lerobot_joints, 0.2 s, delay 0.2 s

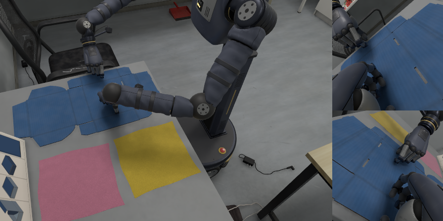R joints 53 34 -67 70 102 -62 -73, 548 -119 814, 0 10 -99, -3 99 10, 21, tips 17 22 106, 17 73 108, 6 43 74, -10 40 66, -21 39 60. L joints 36 21 -39 77 69 -76 -61, 532 81 800, 0 -1 -100, -4 100 -1, 23, tips 16 -21 106, 16 -75 109, 6 -44 74, -10 -40 66, -21 -39 59. Torso joints 723. Base. Camera 621 798 1633, -27 -58 -77, -93 36 6
{"right_j1.pos": 52.7, "right_j2.pos": 33.6, "right_j3.pos": -66.7, "right_j4.pos": 70.4, "right_j5.pos": 102.1, "right_j6.pos": -62.2, "right_j7.pos": -72.7, "right_grip.pos": 22, "right_thumb_x.pos": 16.9, "right_thumb_y.pos": 21.8, "right_thumb_z.pos": 106.0, "right_index_x.pos": 17.1, "right_index_y.pos": 72.8, "right_index_z.pos": 107.7, "right_middle_x.pos": 6.1, "right_middle_y.pos": 43.5, "right_middle_z.pos": 74.2, "right_ring_x.pos": -9.9, "right_ring_y.pos": 40.1, "right_ring_z.pos": 66.1, "right_little_x.pos": -21.5, "right_little_y.pos": 39.2, "right_little_z.pos": 59.6, "left_j1.pos": 36.1, "left_j2.pos": 20.8, "left_j3.pos": -38.9, "left_j4.pos": 76.6, "left_j5.pos": 69.1, "left_j6.pos": -75.9, "left_j7.pos": -61.0, "left_grip.pos": 24, "left_thumb_x.pos": 16.5, "left_thumb_y.pos": -21.1, "left_thumb_z.pos": 106.5, "left_index_x.pos": 16.0, "left_index_y.pos": -75.3, "left_index_z.pos": 108.7, "left_middle_x.pos": 6.1, "left_middle_y.pos": -43.6, "left_middle_z.pos": 74.4, "left_ring_x.pos": -9.8, "left_ring_y.pos": -40.2, "left_ring_z.pos": 66.1, "left_little_x.pos": -21.3, "left_little_y.pos": -39.3, "left_little_z.pos": 59.5, "t1.pos": 723.0, "forward.pos": 0.0, "left.pos": 0.0, "turn_left.pos": 0.0}

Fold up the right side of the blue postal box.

{"right_j1.pos": 52.8, "right_j2.pos": 33.6, "right_j3.pos": -66.7, "right_j4.pos": 70.3, "right_j5.pos": 102.1, "right_j6.pos": -62.2, "right_j7.pos": -72.7, "right_grip.pos": 22, "right_thumb_x.pos": 16.9, "right_thumb_y.pos": 22.1, "right_thumb_z.pos": 106.2, "right_index_x.pos": 17.1, "right_index_y.pos": 72.9, "right_index_z.pos": 107.8, "right_middle_x.pos": 6.1, "right_middle_y.pos": 43.5, "right_middle_z.pos": 74.3, "right_ring_x.pos": -9.9, "right_ring_y.pos": 40.2, "right_ring_z.pos": 66.2, "right_little_x.pos": -21.3, "right_little_y.pos": 39.2, "right_little_z.pos": 59.7, "left_j1.pos": 32.0, "left_j2.pos": 22.5, "left_j3.pos": -40.2, "left_j4.pos": 84.6, "left_j5.pos": 66.7, "left_j6.pos": -75.8, "left_j7.pos": -56.1, "left_grip.pos": 25, "left_thumb_x.pos": 16.5, "left_thumb_y.pos": -20.8, "left_thumb_z.pos": 106.5, "left_index_x.pos": 16.1, "left_index_y.pos": -75.0, "left_index_z.pos": 109.6, "left_middle_x.pos": 6.1, "left_middle_y.pos": -43.7, "left_middle_z.pos": 74.7, "left_ring_x.pos": -9.8, "left_ring_y.pos": -40.2, "left_ring_z.pos": 66.5, "left_little_x.pos": -21.0, "left_little_y.pos": -39.3, "left_little_z.pos": 59.5, "t1.pos": 722.8, "forward.pos": 0.0, "left.pos": 0.0, "turn_left.pos": 0.0}
